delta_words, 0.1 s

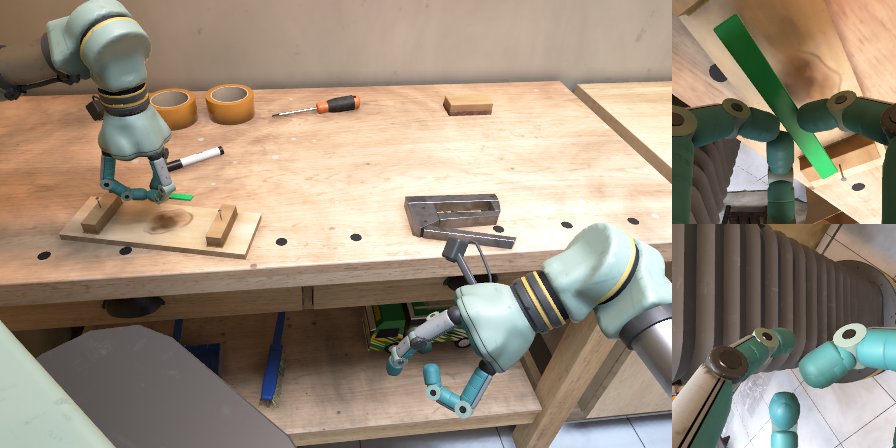R 80 475 318, -81 57 -8, 57 82 6, 10, tips 0 0 147, 17 9 109, -17 10 108. L -272 456 598, -1 100 -1, 14 1 99, 10, tips 0 18 134, 9 -7 131, -7 -7 131. Camera 527, 1 64 76, 100 -2 0

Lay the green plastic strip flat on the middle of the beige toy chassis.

R right 0 tipaway 0 close 1t500500500i500500500m500500500 L right 2 down 26 tipaway 0 close 10t500495497i499502499m501503499
